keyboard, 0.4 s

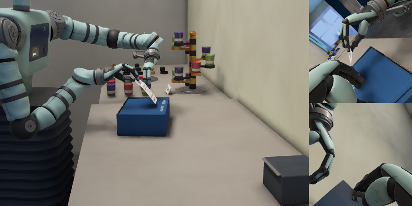R -74 284 1482, 86 50 -7, 50 -87 -5, 0, tips 12 37 103, 17 43 105, 3 44 105. L -32 329 1584, -1 99 -17, 8 17 98, 36, tips 13 -15 105, 18 -64 105, 3 -63 105. Base. Camera 464, 0 25 97, 100 2 0

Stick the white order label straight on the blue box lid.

R> f15 w2 L> f2 s4 i1 x1
